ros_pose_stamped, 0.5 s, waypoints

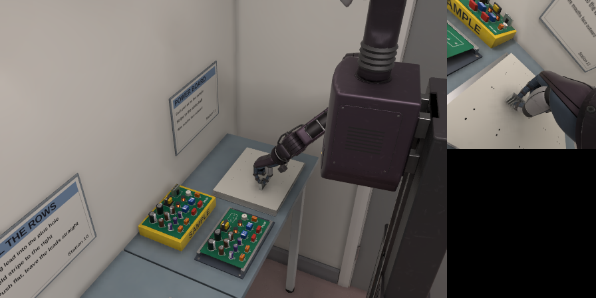R 334 -303 844, 0 0 -100, 99 -13 0, 0, tips 13 31 104, 14 51 105, 5 37 58, -8 33 52, -17 33 47. Base. Camera 63 790 1792, 29 -76 -59, -94 -33 -3
pose: {position: {x: 0.3337, y: -0.3028, z: 0.8437}, orientation: {x: -0.753, y: -0.658, z: 0.000, w: 0.000}}
gripper: {position: 0.0000}
thumb: {thumb_x: 0.0128, thumb_y: 0.0314, thumb_z: 0.1037}
index: {index_x: 0.0141, index_y: 0.0513, index_z: 0.1050}
middle: {middle_x: 0.0050, middle_y: 0.0365, middle_z: 0.0581}
ring: {ring_x: -0.0079, ring_y: 0.0333, ring_z: 0.0521}
little: {little_x: -0.0173, little_y: 0.0328, little_z: 0.0473}
base: {forward: 0.0000, left: 0.0000, turn_left: 0.000}

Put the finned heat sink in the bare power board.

pose: {position: {x: 0.3332, y: -0.3027, z: 0.8494}, orientation: {x: -0.753, y: -0.658, z: 0.000, w: 0.000}}
thumb: {thumb_x: 0.0138, thumb_y: 0.0413, thumb_z: 0.1007}
index: {index_x: 0.0150, index_y: 0.0403, index_z: 0.1010}
middle: {middle_x: 0.0051, middle_y: 0.0366, middle_z: 0.0536}
ring: {ring_x: -0.0079, ring_y: 0.0333, ring_z: 0.0489}
little: {little_x: -0.0173, little_y: 0.0328, little_z: 0.0442}
